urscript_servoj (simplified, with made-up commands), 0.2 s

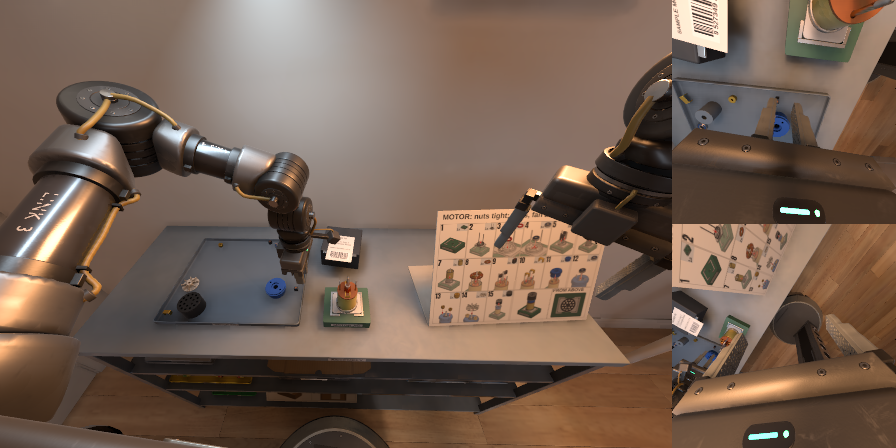R joints 150 41 -113 133 -74 44 -141, 359 -267 340, 0 0 -100, -64 -77 0, 110. L joints 107 18 -115 113 -66 8 -88, 465 134 95, -1 0 -100, -100 3 1, 22. Torso joints 687. Base. Camera 133 9 590, 73 8 -67, 11 -99 0
right: servoj([2.6102, 0.7208, -1.9659, 2.3195, -1.2870, 0.7733, -2.4686])
right: rq_move(0)
left: servoj([1.8725, 0.3123, -2.0021, 1.9797, -1.1518, 0.1427, -1.5351])
left: rq_move(205)
set_torso([0.687])
set_base([0.000, 0.000, 0.0000])

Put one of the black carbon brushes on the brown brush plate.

right: servoj([2.6105, 0.7217, -1.9662, 2.3205, -1.2874, 0.7733, -2.4688])
left: servoj([1.8178, 0.3621, -2.0383, 1.9646, -1.1365, 0.0727, -1.5264])
